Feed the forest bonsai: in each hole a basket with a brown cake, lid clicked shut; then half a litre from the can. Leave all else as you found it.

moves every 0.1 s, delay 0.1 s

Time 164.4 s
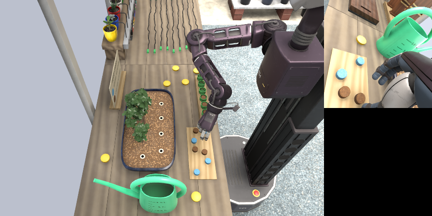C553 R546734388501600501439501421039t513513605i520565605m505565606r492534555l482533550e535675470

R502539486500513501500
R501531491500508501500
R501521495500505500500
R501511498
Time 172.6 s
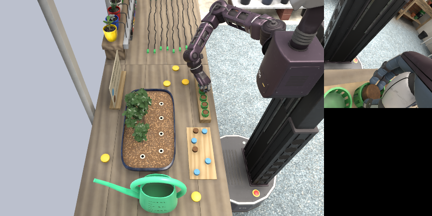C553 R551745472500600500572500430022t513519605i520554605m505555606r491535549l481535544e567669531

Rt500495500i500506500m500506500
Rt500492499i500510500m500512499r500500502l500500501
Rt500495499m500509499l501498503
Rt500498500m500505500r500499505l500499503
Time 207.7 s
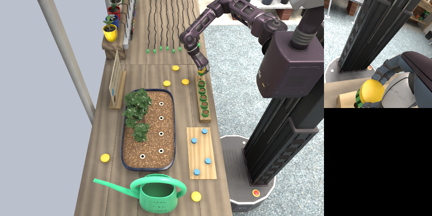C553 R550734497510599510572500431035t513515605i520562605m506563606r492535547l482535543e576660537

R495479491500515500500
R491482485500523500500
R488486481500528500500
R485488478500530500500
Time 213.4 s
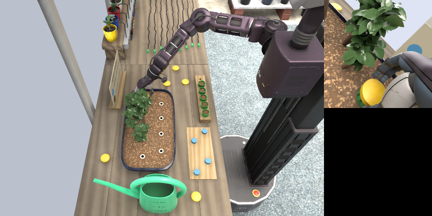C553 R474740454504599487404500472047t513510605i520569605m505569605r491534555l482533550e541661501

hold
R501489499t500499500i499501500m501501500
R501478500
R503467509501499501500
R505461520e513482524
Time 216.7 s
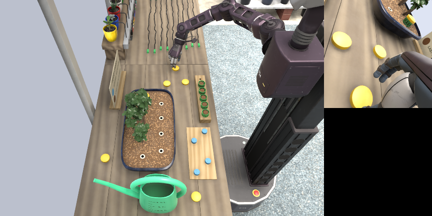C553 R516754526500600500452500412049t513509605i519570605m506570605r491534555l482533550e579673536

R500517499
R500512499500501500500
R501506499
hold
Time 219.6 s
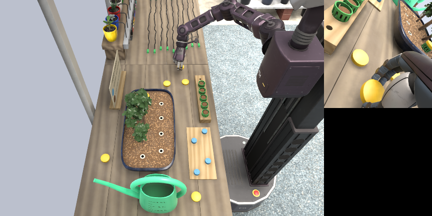C553 R527747512500600500493500400035t513515604i520561605m505563606r492535548l482534543e582669539

R531481459500469500500
R531480460500469499500
R530480462499469499500e497493500
R529482463499470499500e492494498
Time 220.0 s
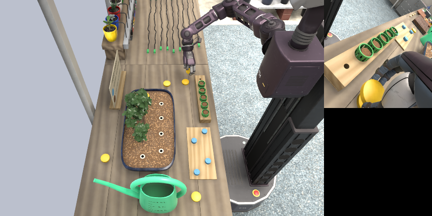C553 R538740499499600501531501405035t513515604i520561605m505563606r492535548l482534543e583666540

R526484467500471499500
R522487473500474499500
R516490480500480499500t500518496r500501499l500501499
R511493486500486500500
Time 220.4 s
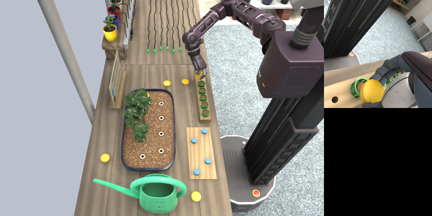C553 R548734487500600501564501423035t513515604i520561605m505563606r492535548l482534543e580665538

R507496491500491500500
hold
hold
hold
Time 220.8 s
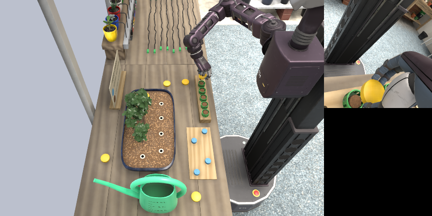C553 R550733485500600500572501430035t512515604i520561605m505563606r492536547l482535542e578665538

hold
hold
R500500498
hold
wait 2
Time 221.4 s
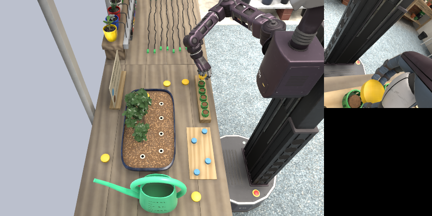C553 R550733484500600500572501430035t512515604i520561605m505563606r492536547l482535542e578665537

R501509499
R502519500499500500500
R502523500
R502520500
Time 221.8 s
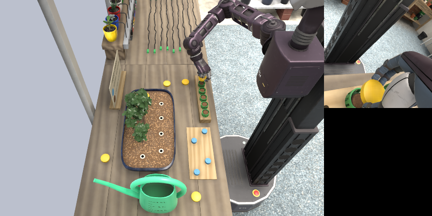C553 R551739485500600499572500430035t512515604i520561605m505563606r492536547l482535542e577668537

R501516499
R501513499
R500509499
R500506499t501513498i499494499m500493498
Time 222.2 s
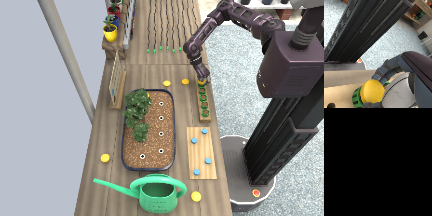C553 R551745485500600499572500430035t512515604i520561605m505563606r492536547l482535542e576670536

R500503499t500505500i500498500m500498500
Rt500499500i500501500m500501500
Rt500497500i500503500m500503500
Rt500495500i500505500m500505500
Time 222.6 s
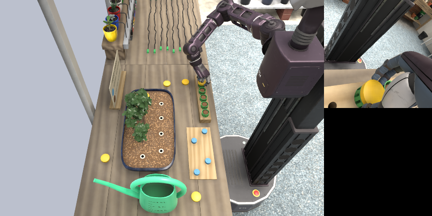C553 R551745485500600499572500430038t512512605i520563605m505564606r492536547l482535542e576670536

Ri500506500m500506500r500500503l500499503
Rt500498500m500503500r500499503
Rr500500505l500498505
Rt501501500r500500503l500499502
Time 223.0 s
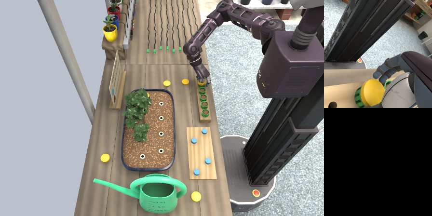C553 R551745485500600499572500430047t512509605i520569605m505569606r492535551l482533546e576670536

Rr500500503
Rl501500501
Rr500500502
hold
Rr500500501l500500501
R500497499t500501500i500499500m500499499r500499501l500500501
R500491499l500500501
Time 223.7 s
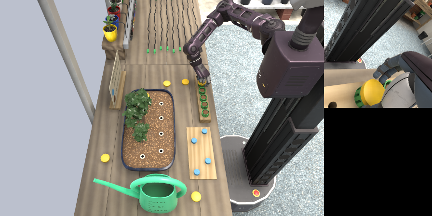C553 R551745485500600499572500430046t513510605i520569605m505569606r492535554l482533548e576670536

R500487499t500512500i500488500m500488500r500499501l500500502
R500488499i500488500m500488500
R501492499t500511500i500488500m500488500
Rt500507498i500496499m500496498
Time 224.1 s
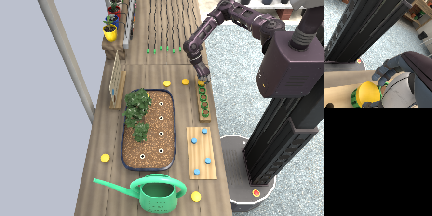C553 R551741485500600499572500430026t513520605i520558605m505558605r492534555l482533550e577669537

R500500499t502525491i499487496m500488495r500500498l500500498
R500502499t500506498i500496499m500497499r499500500l501500500
R500505499t502519493i498489497m499490497r500500498l500500498
R500507499t499489504i500506502m500505503r500500501l500500501
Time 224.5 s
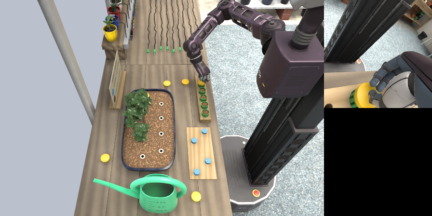C553 R551741485500600499572500430002t514535601i519549603m505550603r492534554l482533549e577669536

R500508499t499489504i501506502
R501508499
R501510499t499490503i501506502m500505502
R500512500t499491503m500504502
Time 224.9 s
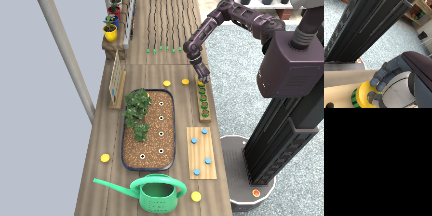C553 R551743484499600499572500430010t513530603i520554605m505552604r492534555l482533550e577670536

R500513500500500499500t499491502m500504502
Rt499490503i500499500m500504502
R500511500t498488503i500499500
R500505501t498488503
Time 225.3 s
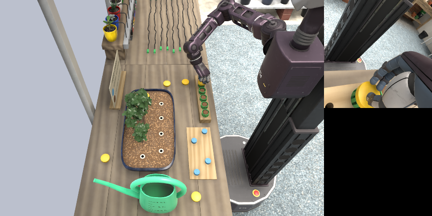C553 R551743484499600500572501430012t514529603i520554606m505554605r492534555l482533550e577670536

R500500501t498473502i500512500m501518501
R499496500t499466500i500516500m500519499e500495501
R500495499t500474499m500513499
R501494498t501497499m500503499
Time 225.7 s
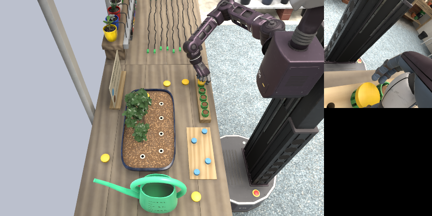C553 R550742485500600500572500430057t512500604i520568606m505572605r492534555l482533550e577669536

R501496499t501508500m500498500
R500498499t500510500
Rt500506500
hold
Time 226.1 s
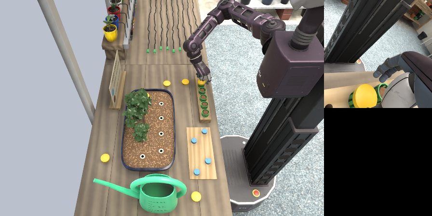C553 R551741485500600499572500430049t513508604i520570606m505570605r492534555l482533550e577668536

hold
R501504499
R501508499501500500500
R501510499
R500509499
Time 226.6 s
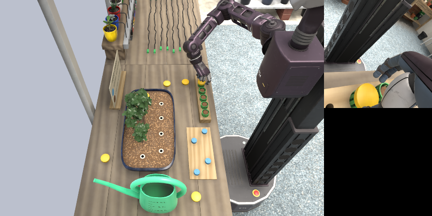C553 R551743485500600500572500430049t513509604i520570606m505570605r492534555l482533550e576669536

R500507499
R500504499
R501502499
hold
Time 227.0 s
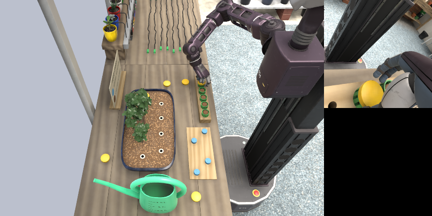C553 R551746485500600500572500430049t513509604i520570606m505570605r492534555l482533550e576670535

hold
Rt500505500i500496500m500495500
hold
Ri500496500m500495500
Rt500504500i500495500m500495500
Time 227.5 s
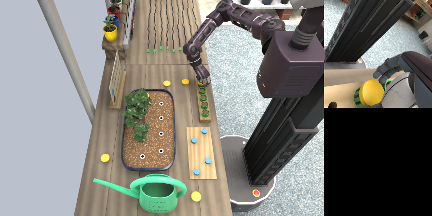C553 R551746485500600500572500430041t513512604i520567606m505566605r492534555l482533550e576670535

Rt500504500i500495500m500495500
Rt500499500i500494500m500499500
Ri500497500
Rt500507499i500497499m500496499
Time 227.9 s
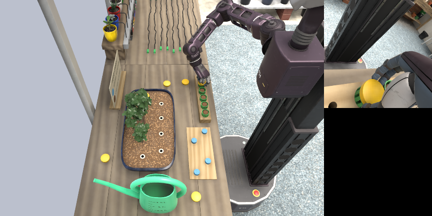C553 R551746485500600500572500430038t513512605i520562606m505564606r492534555l482533550e576670535

Rt501515498i499496499m500493498r500500498l500500498
Rt501512499i499497499m500495499l501500498
Rt501512498i499496499m500495498r500500497
Ri500495499m500494498l501501498
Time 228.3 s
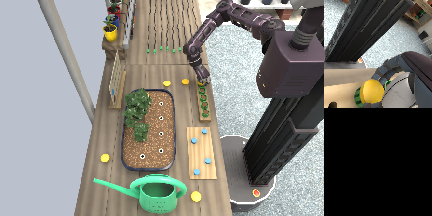C553 R551746485500600500572500430036t513514605i520562605m505563605r492534554l482533548e576670535

Rr500500498
Rr500500498l500500498
Rr500500498l500500498
hold
R500495499r500500498l500500498
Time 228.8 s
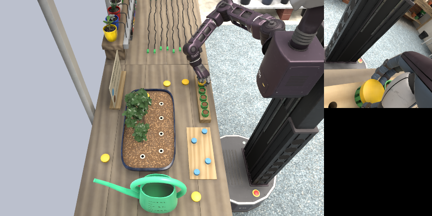C553 R551746485500600500572500430035t513514604i520562605m506563605r492534550l482534545e576670535

R500488499
R500479499
R501471500r500501498l500501499
R501473499
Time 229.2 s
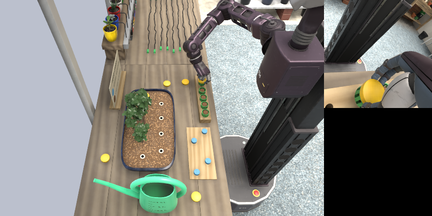C553 R551738485500600500572500430035t513514604i520562605m506563605r492534549l482534544e577667537

R501485499
Rr499501499l500501499
hold
hold
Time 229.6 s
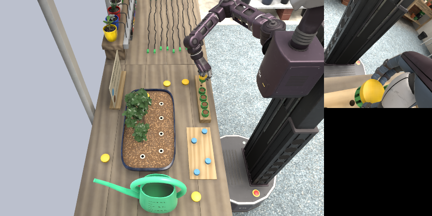C553 R551734485500600500572500430035t513514604i520562605m506563605r491535547l482535543e578666537

Rr500501500
R500498499
R499490498500501500500
R496482495500503500500
R485481484500508501500
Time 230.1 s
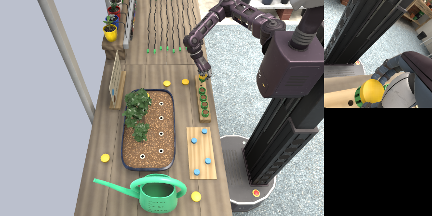C553 R550731484500600500570500429035t513514604i520562605m506563605r491536547l482535543e579665538

R472485473500514501500
R463490465500518501500e471499485
R458493462500519500500
R456494463500519500500t501513498i499494499m500493498
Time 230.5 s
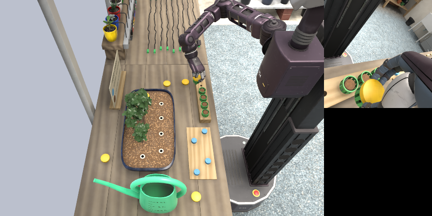C553 R537726472499600501553501415035t513514604i520562605m506563605r491536547l482535543e569665532

R454492466500520500500t501515497i499493499m500492498
R453490469500520501500t501516497i499492499
R451490471500520501500
R450493474500518500500e472498473
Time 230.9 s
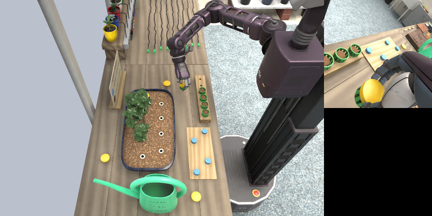C553 R518723458500600501528501404035t513515604i520562605m506563605r491536547l482535543e557666523

R450495476500517500500e474498472
R454498479500514501500e475500471
R461500482500512501500e480501474
R472501486500510501500
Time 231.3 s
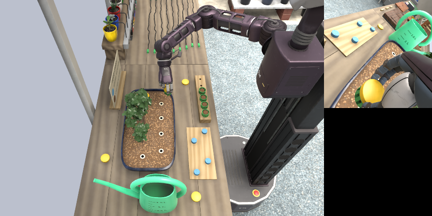C553 R500722450501600500509500400035t513515604i520562605m506563605r491536547l482535543e547666511

R482500490500507501500
R492500495500504501500t501514498i499494499
Rt501511498i499495499m499494499
hold
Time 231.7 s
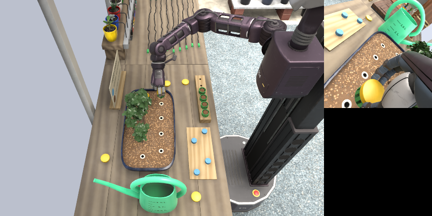C553 R495722447500600500502500400035t513514604i520562605m506563605r491536547l482535543e544666507

hold
hold
hold
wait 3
R502508500
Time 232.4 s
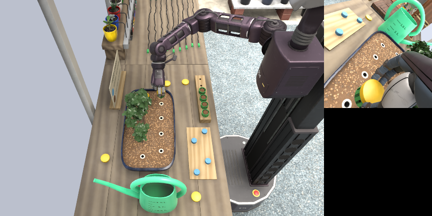C553 R495722447500600500502500400035t513514604i520562605m505563605r491536547l482535543e545666507

R502516500
R502522499
R501522499
R501522499t499511498
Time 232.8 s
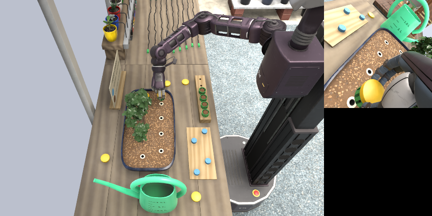C553 R495730447500600500502500400035t513514604i520562605m505563605r491536547l482535543e545670506

R501519499
R501517499
R501515499500500501500
R501511499
